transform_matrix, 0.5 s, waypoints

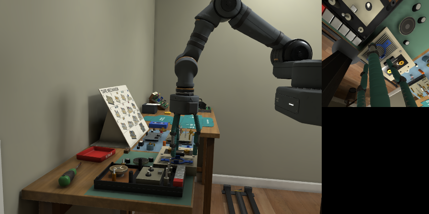R 453 -72 74, 1 1 -100, 100 -3 1, 78. Base. Camera 399 845 350, 14 -98 -13, -99 -15 3
matrix: 0.029 1.000 0.011 0.453 1.000 -0.029 0.005 -0.072 0.006 0.011 -1.000 0.074; gripper: 0.078
base: 0.000 0.000 0.000

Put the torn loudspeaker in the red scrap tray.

matrix: 0.712 0.702 0.008 0.522 0.702 -0.712 0.004 -0.021 0.008 0.003 -1.000 0.105; gripper: 0.072
